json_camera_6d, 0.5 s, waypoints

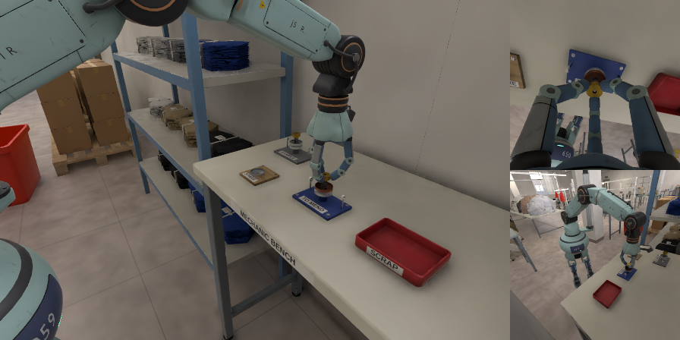R 161 8 654, 2 89 46, 32 43 -85, 20, tips 0 -18 146, 15 9 146, -16 8 145. Base. Camera 390, -3 -89 -46
{"arm": {"position": [0.161, 0.008, 0.654], "rotation": [0.947, -0.163, 0.277, 0.320, 0.426, -0.846], "gripper": 0.020, "thumb": [0.000, -0.018, 0.146], "index": [0.015, 0.009, 0.146], "middle": [-0.016, 0.008, 0.145]}, "base": [0.000, 0.000, 0.000]}

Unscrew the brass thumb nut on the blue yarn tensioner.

{"arm": {"position": [0.160, 0.008, 0.653], "rotation": [0.141, -0.454, 0.880, 0.990, 0.048, -0.134], "gripper": 0.005, "thumb": [0.000, -0.004, 0.139], "index": [-0.002, -0.001, 0.136], "middle": [0.001, -0.001, 0.135]}, "base": [0.000, 0.000, 0.000]}
